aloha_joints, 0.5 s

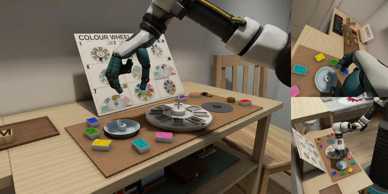R joints 19 23 104 47 -91 -32, 493 -266 134, 0 0 -100, 71 70 0, 45, tips 15 16 125, 24 76 126, 6 77 125, -10 40 66, -22 39 60. Torso joints 386. Base. Camera 236 162 256, 43 -86 -29, -89 -45 -1
[0.334, 0.395, 1.820, 0.819, -1.583, -0.555, 0.47, 0.015, 0.016, 0.125, 0.024, 0.076, 0.126, 0.006, 0.077, 0.125, -0.010, 0.040, 0.066, -0.022, 0.039, 0.060, 0.386, 0.000, 0.000, 0.000]

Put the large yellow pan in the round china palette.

[0.547, 0.209, 1.433, 0.855, -1.808, -1.222, 0.42, 0.015, 0.019, 0.124, 0.024, 0.074, 0.125, 0.006, 0.074, 0.125, -0.010, 0.040, 0.066, -0.021, 0.039, 0.060, 0.386, 0.000, 0.000, 0.000]
